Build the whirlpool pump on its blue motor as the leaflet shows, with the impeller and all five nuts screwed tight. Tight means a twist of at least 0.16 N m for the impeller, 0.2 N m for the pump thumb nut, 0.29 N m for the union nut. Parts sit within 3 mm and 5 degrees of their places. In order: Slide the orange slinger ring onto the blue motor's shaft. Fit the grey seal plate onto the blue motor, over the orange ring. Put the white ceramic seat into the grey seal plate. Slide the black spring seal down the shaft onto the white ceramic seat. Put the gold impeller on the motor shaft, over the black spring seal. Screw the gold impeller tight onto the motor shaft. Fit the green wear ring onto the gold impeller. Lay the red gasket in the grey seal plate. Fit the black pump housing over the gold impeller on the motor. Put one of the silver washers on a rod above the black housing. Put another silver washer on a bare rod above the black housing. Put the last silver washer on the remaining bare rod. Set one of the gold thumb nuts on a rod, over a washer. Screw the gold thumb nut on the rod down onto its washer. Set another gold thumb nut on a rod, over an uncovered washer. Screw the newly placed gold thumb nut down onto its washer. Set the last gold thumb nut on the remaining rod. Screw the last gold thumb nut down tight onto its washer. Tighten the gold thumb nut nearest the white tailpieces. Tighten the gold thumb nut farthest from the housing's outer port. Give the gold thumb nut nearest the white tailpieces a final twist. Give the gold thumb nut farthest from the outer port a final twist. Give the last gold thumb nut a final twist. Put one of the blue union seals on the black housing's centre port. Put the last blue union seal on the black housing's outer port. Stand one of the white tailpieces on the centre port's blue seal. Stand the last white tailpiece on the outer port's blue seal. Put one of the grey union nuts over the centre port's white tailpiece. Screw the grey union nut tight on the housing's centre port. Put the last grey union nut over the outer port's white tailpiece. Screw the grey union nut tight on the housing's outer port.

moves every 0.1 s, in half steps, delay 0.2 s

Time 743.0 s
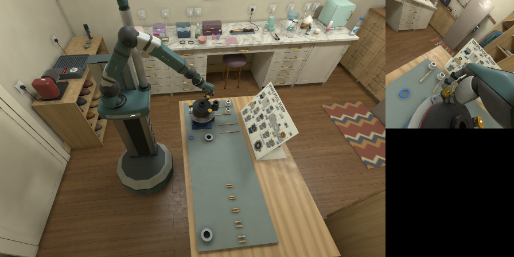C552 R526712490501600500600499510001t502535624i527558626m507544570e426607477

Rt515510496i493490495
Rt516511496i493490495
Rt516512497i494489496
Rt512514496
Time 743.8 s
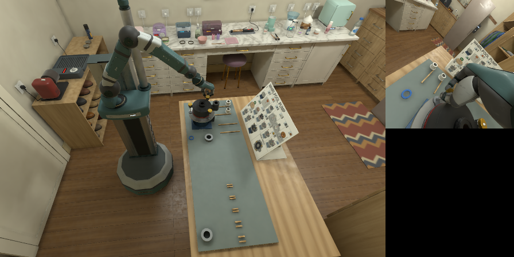C552 R526713492500600500599500511001t520536623i517560625m507544570e426608478

R499498496t491495500i506503500
Rt486502500i512497500
Rt483506500i515493500
Rt487507500i510492500
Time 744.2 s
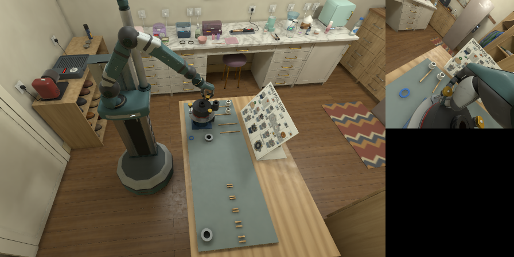C552 R525712490501600500600499510015t514526624i518569626m507544570e426607477

Rt497509500i503491499
Rt506512499i495488497
Rt511514498i492486496
Rt513509499i494490497
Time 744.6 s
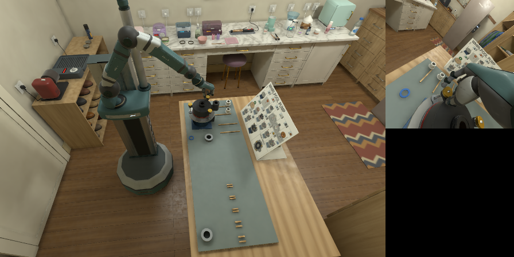C552 R525712490500600500600500510003t500534624i530559626m507544570e426607477

Rt512508499
Rt512508499i496490496
Ri495490496
Rt512509498
Rt513509498
hold
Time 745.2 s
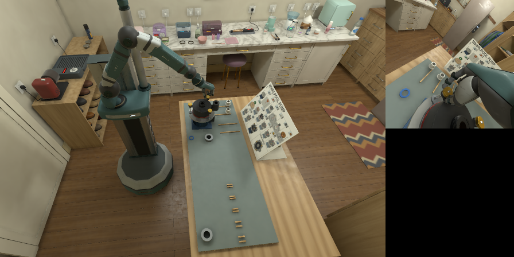C552 R525712491501600500599499510002t502535624i526559626m507544570e426607477

Ri495490496
hold
Rt500499500i500503500
R502500496t497497500i503505500
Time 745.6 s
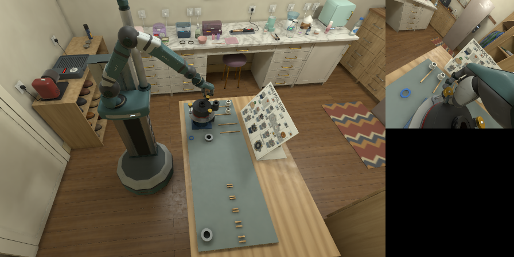C552 R525712491500600500599500510005t507532624i524560626m507544570e426607477

Rt497497500i504505500
Rt496498500i504502500
Rt494500500i504499500
Rt493502500i504497500
